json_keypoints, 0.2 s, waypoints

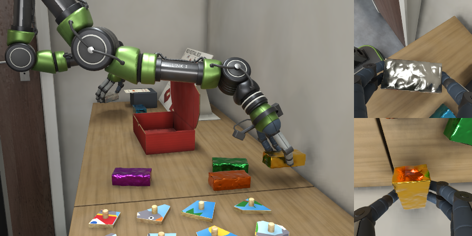R 740 -385 68, 50 3 -87, -6 100 0, 41, tips 0 -30 145, 12 29 146, -12 29 147. L 315 395 79, -38 32 -87, 64 77 0, 88, tips 0 52 146, 12 -53 146, -12 -53 147. Base. Camera 319 -1171 394, 18 95 -26, 98 -19 0
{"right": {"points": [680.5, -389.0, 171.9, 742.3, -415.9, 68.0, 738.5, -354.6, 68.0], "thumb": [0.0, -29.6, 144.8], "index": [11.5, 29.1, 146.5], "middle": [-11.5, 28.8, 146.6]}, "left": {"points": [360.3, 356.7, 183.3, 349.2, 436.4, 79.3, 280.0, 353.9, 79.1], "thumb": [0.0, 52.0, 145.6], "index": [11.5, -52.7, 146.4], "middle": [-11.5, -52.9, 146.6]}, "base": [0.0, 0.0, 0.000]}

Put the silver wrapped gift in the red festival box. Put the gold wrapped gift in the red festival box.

{"right": {"points": [682.0, -388.7, 177.3, 742.8, -408.2, 73.0, 739.9, -361.1, 73.2], "thumb": [0.0, -22.4, 143.3], "index": [11.5, 23.4, 145.2], "middle": [-11.5, 21.7, 145.3]}, "left": {"points": [360.4, 357.5, 227.6, 344.7, 430.9, 123.2, 284.8, 360.2, 123.6], "thumb": [0.0, 44.7, 145.9], "index": [11.5, -45.5, 146.7], "middle": [-11.5, -46.5, 146.9]}, "base": [-0.3, 0.0, 0.000]}
